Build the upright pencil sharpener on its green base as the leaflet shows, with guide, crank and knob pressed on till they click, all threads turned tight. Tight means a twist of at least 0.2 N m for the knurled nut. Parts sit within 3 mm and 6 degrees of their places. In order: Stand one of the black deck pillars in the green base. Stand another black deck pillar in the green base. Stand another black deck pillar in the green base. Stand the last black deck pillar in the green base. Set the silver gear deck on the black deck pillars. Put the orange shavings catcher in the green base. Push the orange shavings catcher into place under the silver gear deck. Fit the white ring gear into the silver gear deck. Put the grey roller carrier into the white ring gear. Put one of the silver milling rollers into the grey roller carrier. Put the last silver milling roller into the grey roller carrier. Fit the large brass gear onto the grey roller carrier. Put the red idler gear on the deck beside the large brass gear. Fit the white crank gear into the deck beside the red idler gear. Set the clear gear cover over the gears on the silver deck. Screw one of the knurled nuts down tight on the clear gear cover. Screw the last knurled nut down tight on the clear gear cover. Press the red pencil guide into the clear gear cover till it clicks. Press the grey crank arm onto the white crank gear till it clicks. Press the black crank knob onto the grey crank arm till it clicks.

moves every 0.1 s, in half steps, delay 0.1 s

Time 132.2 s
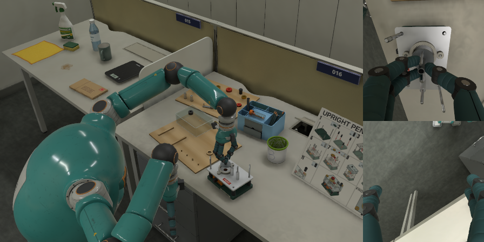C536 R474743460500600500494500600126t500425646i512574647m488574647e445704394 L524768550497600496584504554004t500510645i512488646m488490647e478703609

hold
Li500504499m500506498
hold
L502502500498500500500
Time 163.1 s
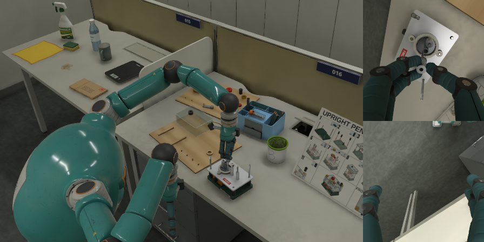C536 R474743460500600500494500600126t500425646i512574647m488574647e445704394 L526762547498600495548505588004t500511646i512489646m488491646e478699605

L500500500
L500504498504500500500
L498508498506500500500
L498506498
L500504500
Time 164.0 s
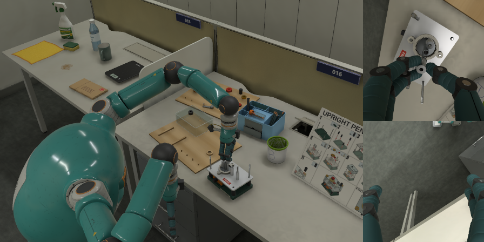C536 R474743461500600500494500600126t500425646i512574647m488574647e445704394 L526763547498600498548503588004t500511646i512489646m488491646e478700604

L500504500
L500506500
L500508500
L500510500
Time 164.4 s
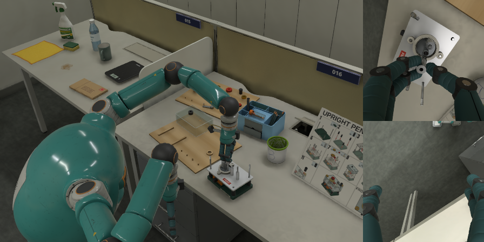C536 R474743460500600500494500600126t500425646i512574647m488574647e445704394 L526764547498600498548503588004t500511646i512489646m488491646e478700604

L500512500
L500512500
L500510500
L500510500
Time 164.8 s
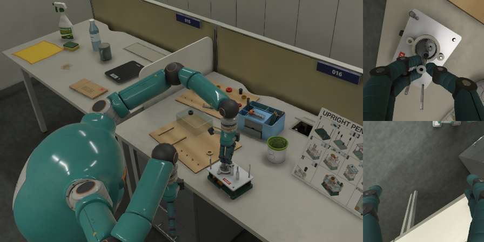C536 R474743460500600500494500600126t500425646i512574647m488574647e445704394 L526767547498600498548503588004t500511646i512489646m488491646e479701604

hold
L500502500
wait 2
Lt500497499i500502499m500502499
Lt500501500i500501500m500501500
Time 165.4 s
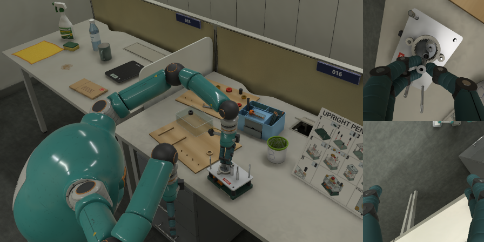C536 R474743460500600500494500600126t500425646i512574647m488574647e445704394 L526768547498600498548503588004t500511646i512489646m488491646e479702604

Lt500502500i500498500m500498500
Lt500503500i500497500m500497500
Lt500503500i500496500m500496500
Lt500507500i500493500m500492500
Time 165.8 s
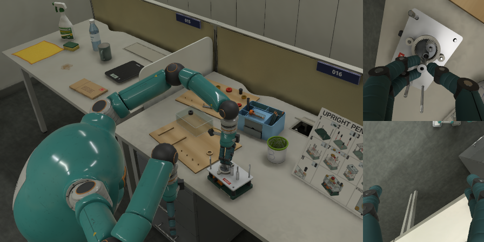C536 R474743460500600500494500600126t500425646i512574647m488574647e445704394 L526768547498600498548503588008t500514646i512487647m488489646e479702604

Li500495500
hold
hold
hold
hold
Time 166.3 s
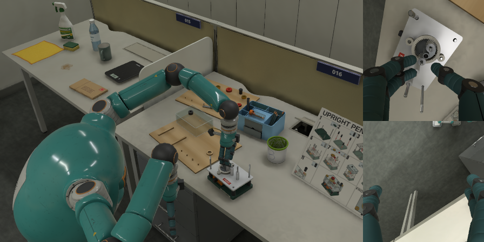C536 R474743460500600500494500600126t500425646i512574647m488574647e445704394 L526768547498600498548503588022t500520646i512481647m488481646e479702604

hold
L500496500
L500488500
L500480500
L500476500
L500480500
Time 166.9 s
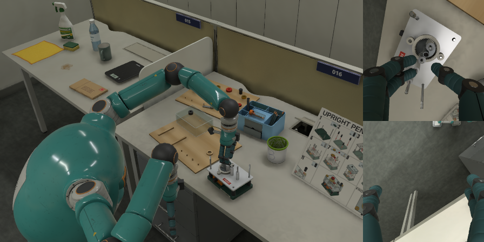C536 R474743460500600500494500600126t500425646i512574647m488574647e445704394 L526766547498600498548503588022t500520646i512481647m488481646e479701604

hold
hold
hold
L494496522501500492500
